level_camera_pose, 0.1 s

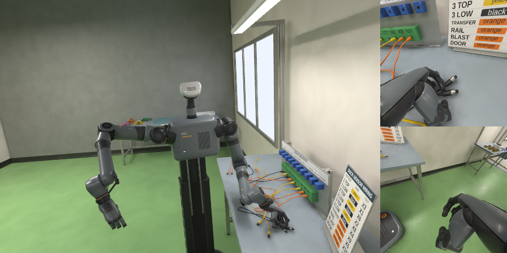R -384 656 994, 10 91 40, 50 30 -81, 12, tips 18 26 107, 26 66 109, 6 44 75, -13 40 67. L 412 843 1115, 5 89 -46, -87 -18 -45, 12, tips 17 -27 108, 26 -67 110, 6 -44 75, -13 -40 67. Base. Camera 849, -2 22 98, 100 9 0
R404664499510591540550530419012t500500500i500500500m500500500r500500500 L603711529505589454413482455012t500500500i500500500m500500500r500500500 B500500500

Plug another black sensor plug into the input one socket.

R405664498510591540550531419013m500500499r500500501 L603713529504589454413480454018t499501501i501489505m500500499
